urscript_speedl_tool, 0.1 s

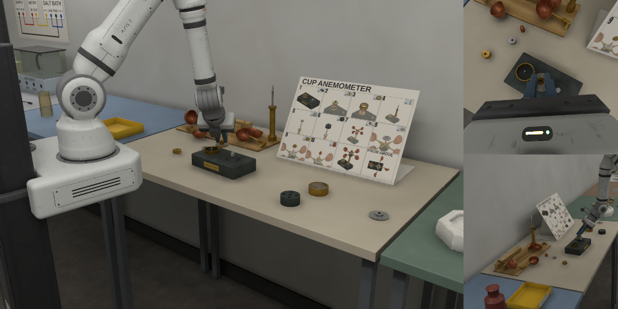R -43 486 1489, 13 76 64, 98 -2 -18, 15. Base. Camera 594, -1 34 94, 100 2 0

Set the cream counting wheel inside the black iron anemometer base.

speedl(in_tool([0.002, -0.088, 0.012, 0.21, 0.00, -0.19]), a=5)
rq_move(255)
set_base([0.000, 0.000, 0.00])
